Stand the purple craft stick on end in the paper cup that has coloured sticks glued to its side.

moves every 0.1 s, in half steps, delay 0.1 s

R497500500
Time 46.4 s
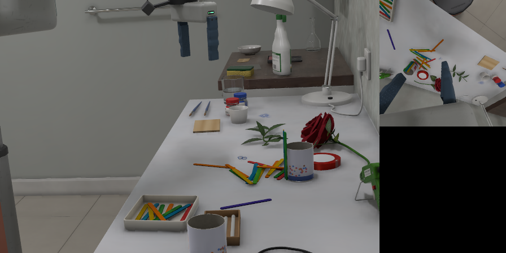C515 R493556627500600500439500579096e474457581

hold
Re507494505
R499500502e510488510
Re514484512
Re514484515
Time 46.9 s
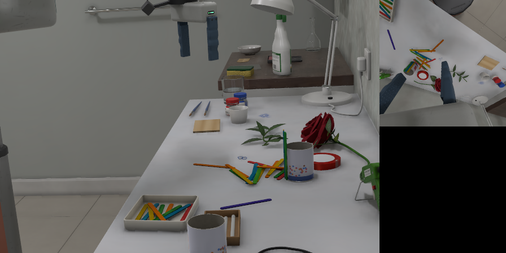C515 R493556627500600500439500579096e476455582

Re512482514
Re510486510
R497498500e507490507
hold
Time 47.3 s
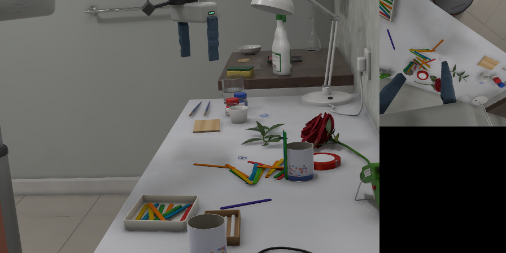C515 R493556627500600500439500579096e478451585

hold
hold
hold
R505504503504506501500
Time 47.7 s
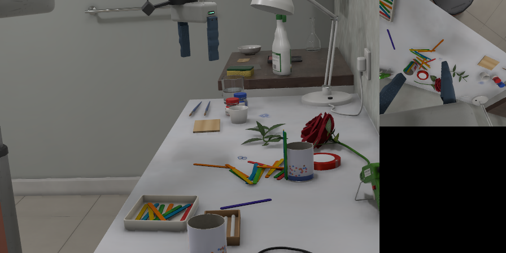C515 R493556627500600500439500579096e478451585

R514512505509516501500
R527526507517530504500
R537536507524542507500
R542538500527550507500
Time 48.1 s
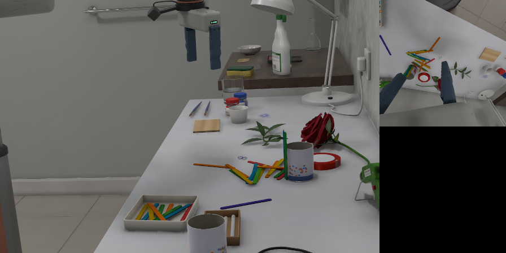C515 R499561628497599513457487589096e482459579

R540536496524550507500
R534534490523550509500
R532532486521550508500
R531532480521552508500
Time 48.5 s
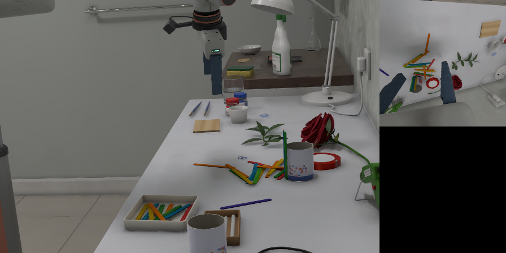C515 R508569626499595532495468595096e483471567

R527532475520552509500
R525532471517552510500
R523530467517552510500
R520528465516552512500
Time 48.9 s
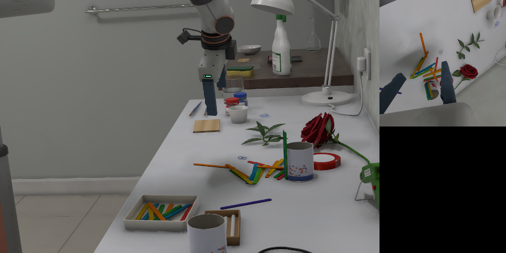C515 R514576619507589544534456583096e479482557

R519528460516552512500
R516530457514552512500
R514528456514552512500
R514528453514552512500
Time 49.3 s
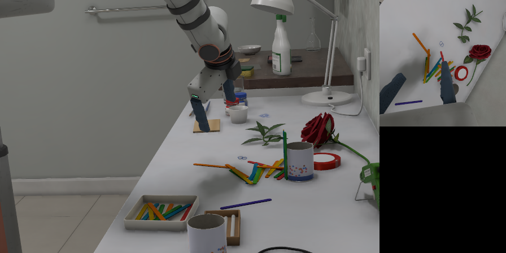C515 R518583609518585550568453556096e473490548

R510528448514552515500
R508528447514552515500
R507528446512554514500
R502528442511552515500
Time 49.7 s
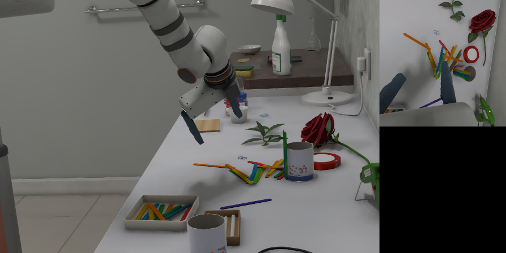C515 R520590597529582549589458519096e466497542

R500528441512552514460
R500528441512554514460
R498528440512554514460
R497530439512552514460
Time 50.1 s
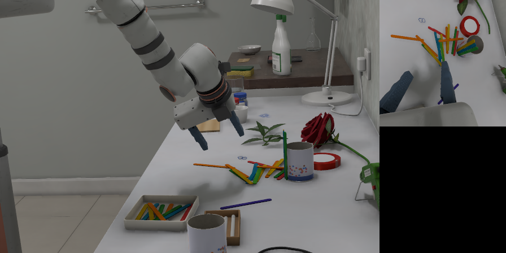C515 R520596584539581544592468477055e456504537

R495532438512552514470
R491532437511552513500
R488534440511552513500
R486536441511554513500
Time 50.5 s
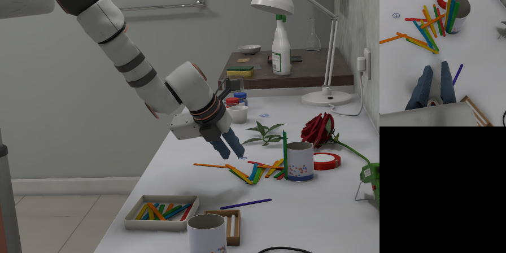C515 R519604570546582534578481440025e448511535

R485538442512554514500
R482542443512554514500
R481544447511552513500
R482540456507544510500
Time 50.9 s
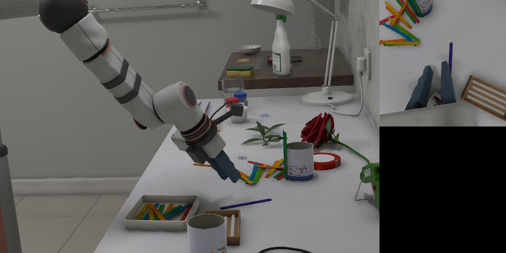C515 R515613557550584523548495413025e440519536

R484532467506534509500
R488522479503524507500
R493512490502514504500
R495504497
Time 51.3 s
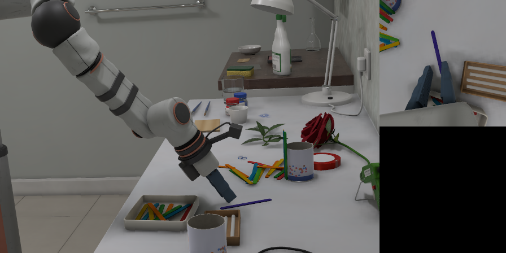C515 R512619551549586516530500405025e437524538

hold
hold
R500498503
hold
R499502504
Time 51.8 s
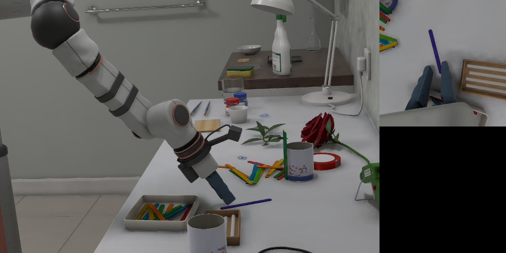C515 R512619551549586516530501405025e437524538

R498504506
R500504507
R501506506
R499506504
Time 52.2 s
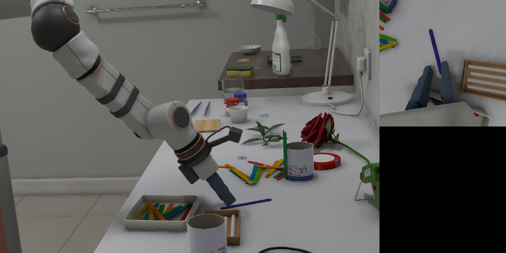C515 R513621552549586516530501405025e437526539

R499504504497500500500
R498504503
R498504503
R499504502
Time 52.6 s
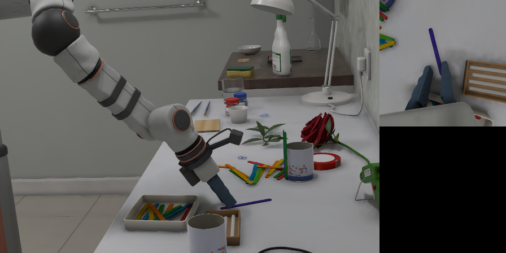C515 R513622552549586515530500405025e436528540

R499504502
R499504502
R500506503
R500500503
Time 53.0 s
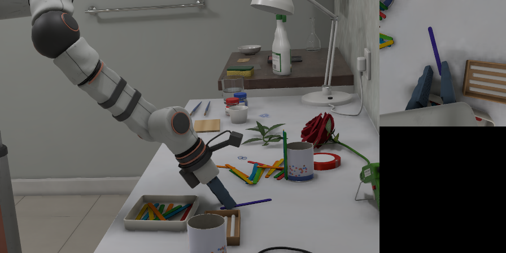C515 R513623552549586515530500405024e436529541

hold
hold
hold
hold
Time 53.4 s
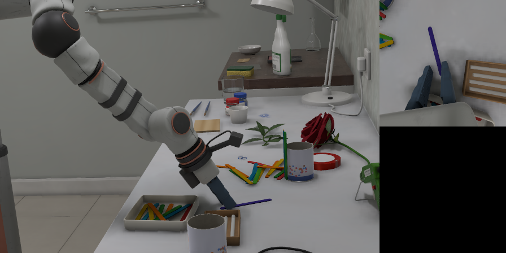C515 R513623552549586515530500405025e436528541

hold
R500500503500500500483
hold
hold
